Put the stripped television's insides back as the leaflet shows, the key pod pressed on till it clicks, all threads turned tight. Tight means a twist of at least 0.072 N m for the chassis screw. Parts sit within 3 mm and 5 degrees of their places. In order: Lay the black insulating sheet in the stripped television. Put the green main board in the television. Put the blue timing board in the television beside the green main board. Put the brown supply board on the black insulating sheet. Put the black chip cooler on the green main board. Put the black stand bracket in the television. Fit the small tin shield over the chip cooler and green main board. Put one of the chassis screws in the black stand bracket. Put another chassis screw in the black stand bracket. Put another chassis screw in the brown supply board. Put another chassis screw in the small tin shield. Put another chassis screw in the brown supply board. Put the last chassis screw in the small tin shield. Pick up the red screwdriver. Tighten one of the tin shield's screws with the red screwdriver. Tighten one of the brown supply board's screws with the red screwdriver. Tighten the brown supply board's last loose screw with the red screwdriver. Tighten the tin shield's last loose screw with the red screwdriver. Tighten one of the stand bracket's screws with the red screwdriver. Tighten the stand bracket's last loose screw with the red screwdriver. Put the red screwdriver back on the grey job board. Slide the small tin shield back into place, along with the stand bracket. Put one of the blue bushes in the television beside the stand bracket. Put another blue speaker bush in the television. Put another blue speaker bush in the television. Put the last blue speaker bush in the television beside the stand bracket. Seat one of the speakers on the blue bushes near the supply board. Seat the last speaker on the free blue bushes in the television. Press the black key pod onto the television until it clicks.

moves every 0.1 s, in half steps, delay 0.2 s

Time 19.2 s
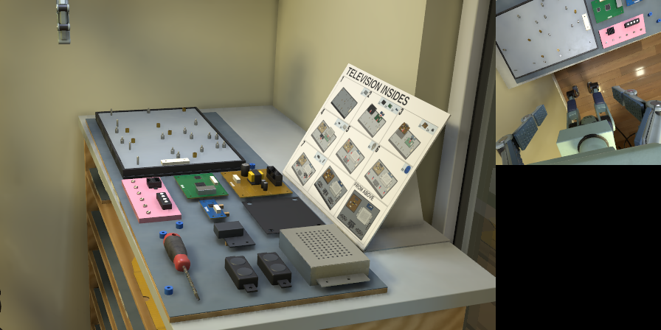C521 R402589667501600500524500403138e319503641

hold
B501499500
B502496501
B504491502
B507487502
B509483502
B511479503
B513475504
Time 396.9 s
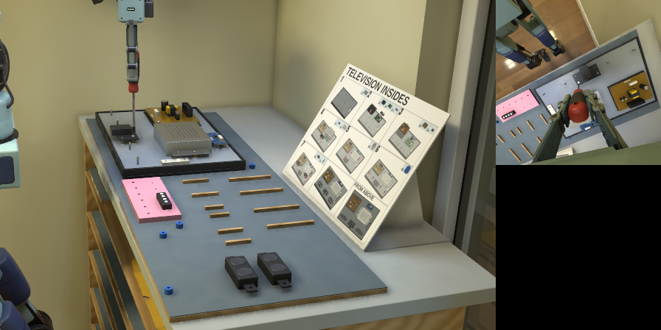C521 R437612691501600500477500597030e379506634

hold
hold
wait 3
R498500500502498502500
hold
R498500500
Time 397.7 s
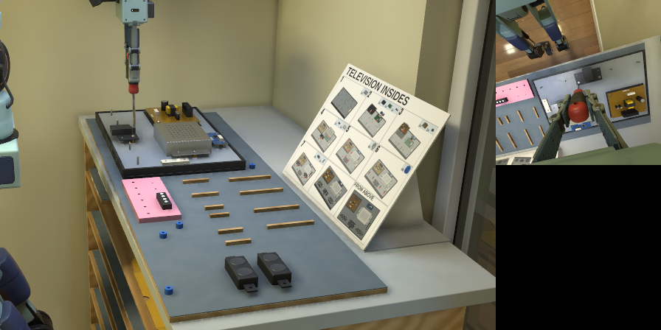C521 R437612691501600500468500595030e379506634

hold
hold
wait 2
R500504498
R500508498
R500510498
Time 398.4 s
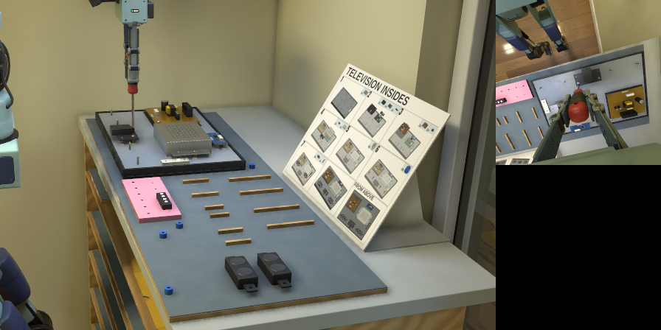C521 R436612691500600501467499594030e379506634

R500510500
R500510500
R500500500
hold
hold
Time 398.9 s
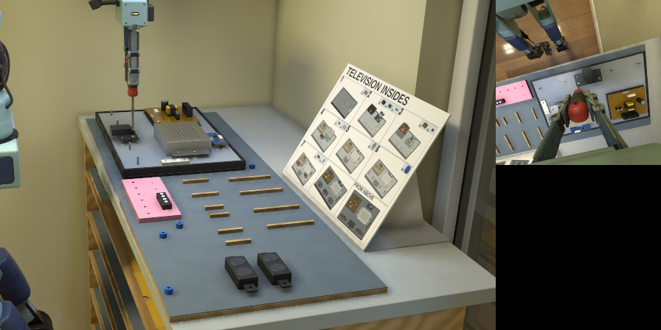C521 R436614691500600501467499594030e380507634

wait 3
R500502502500502500500
R500502502498510500500
R500502502498550500500
R500502502500594500500
R500504502500612500500
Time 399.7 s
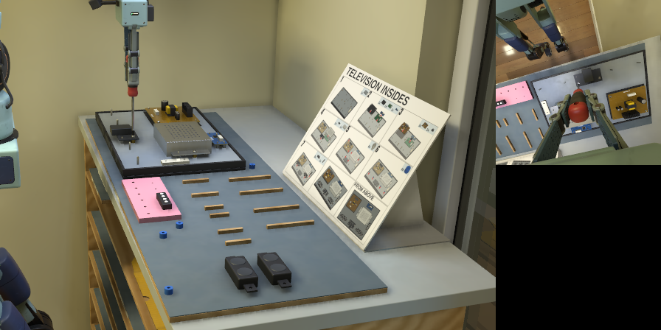C521 R436614691500600500476500597030e380507635

R500504502500616500500
R500504502500616500500e489502513
R500502502500616500500
R500502502500614500500
R502502502500616500500
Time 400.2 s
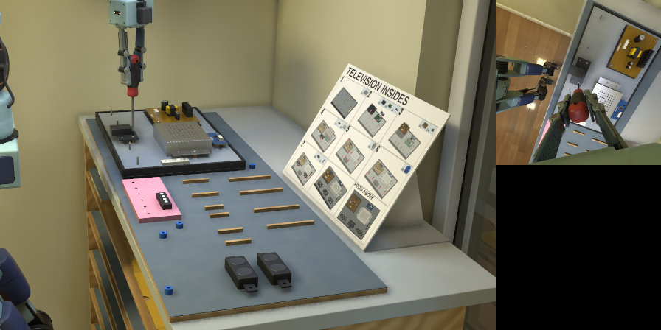C521 R436614691500600501573499568030e377507637

R502502500500614500500e487506517
R502502500500618500500
R502502500500616500500
R502502500500614500500e483506521
R502502500500616500500
